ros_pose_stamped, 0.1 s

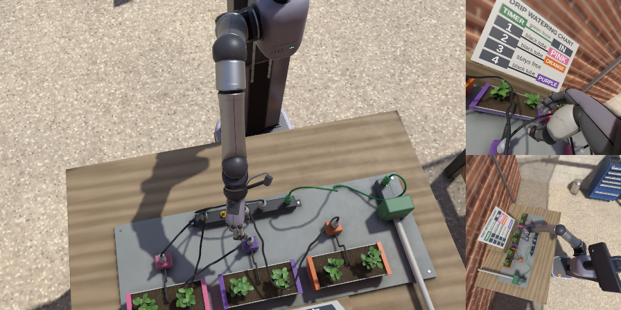R 643 -308 1043, 24 20 -95, 82 -56 9, 30, tips 13 18 105, 20 61 106, 5 60 105, -8 34 56. Base. Camera 987 -450 2263, -42 13 -90, 30 95 0
pose: {position: {x: 0.6429, y: -0.3083, z: 1.0429}, orientation: {x: -0.870, y: -0.467, z: -0.153, w: 0.030}}
gripper: {position: 0.0302}
thumb: {thumb_x: 0.0127, thumb_y: 0.0178, thumb_z: 0.1046}
index: {index_x: 0.0198, index_y: 0.0608, index_z: 0.1056}
middle: {middle_x: 0.0054, middle_y: 0.0604, middle_z: 0.1052}
ring: {ring_x: -0.0083, ring_y: 0.0337, ring_z: 0.0556}
base: {forward: 0.0000, left: 0.0000, turn_left: 0.000}

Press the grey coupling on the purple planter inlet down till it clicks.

pose: {position: {x: 0.6541, y: -0.2882, z: 1.0011}, orientation: {x: -0.833, y: -0.530, z: -0.150, w: 0.039}}
gripper: {position: 0.0303}
thumb: {thumb_x: 0.0126, thumb_y: 0.0179, thumb_z: 0.1046}
index: {index_x: 0.0204, index_y: 0.0613, index_z: 0.1053}
middle: {middle_x: 0.0053, middle_y: 0.0605, middle_z: 0.1052}
ring: {ring_x: -0.0083, ring_y: 0.0337, ring_z: 0.0557}
